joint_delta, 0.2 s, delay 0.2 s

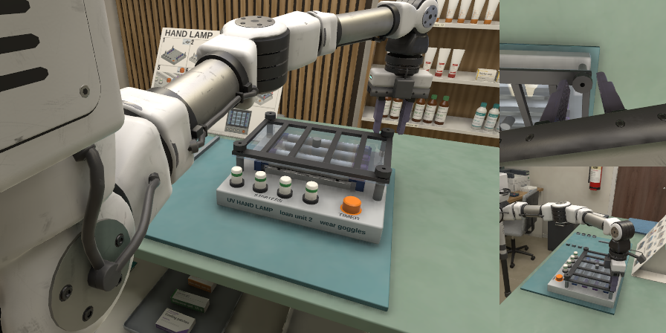R joints -3 99 92 43 82 95 126, 895 -218 119, 0 0 -100, 25 -97 0, 39. Torso joints 620. Base. Camera 145 -184 394, 82 32 -48, 36 -93 1

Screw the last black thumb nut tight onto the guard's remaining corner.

R527547485438486548529500 B500500500
